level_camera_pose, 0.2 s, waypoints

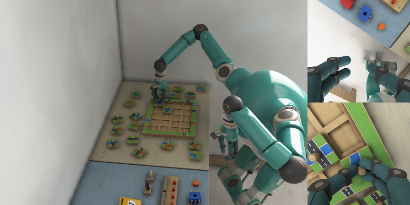R 9 1157 1728, -3 100 1, -81 -3 59, 2, tips 0 -9 145, 12 9 147, -12 12 146. L 272 959 1037, 0 100 -1, -37 1 93, 27, tips 0 23 145, 12 -21 146, -12 -21 146. Base. Camera 1199, -1 56 83, 100 2 0
R502789682497600501419497559002t500500500i500500500m500500500 L568740509500600499463501593027t500500500i500500500m500500500 B500500500

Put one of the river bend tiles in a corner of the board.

R502791682497600502419496559000t500503499i500499500m500497499
